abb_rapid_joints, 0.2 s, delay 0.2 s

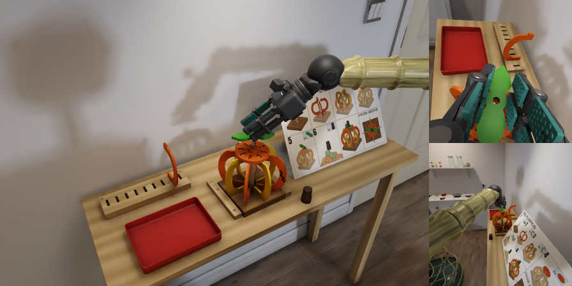R joints 117 48 78 107 113 43 -4, 779 -43 240, 38 67 -64, 87 -50 0, 27. Torso joints 440. Camera 194 457 730, 69 -44 -58, -56 -83 -3
MoveAbsJ [117.3,47.8,77.9,107.1,112.6,42.7,-3.6], vmax, fine, tool0;
g_MoveTo 26.7;
Set_torso [440.1];

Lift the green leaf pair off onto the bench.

MoveAbsJ [118.4,50.3,77.2,109.2,111.6,42.8,-1.9], vmax, fine, tool0;
g_MoveTo 0.2;
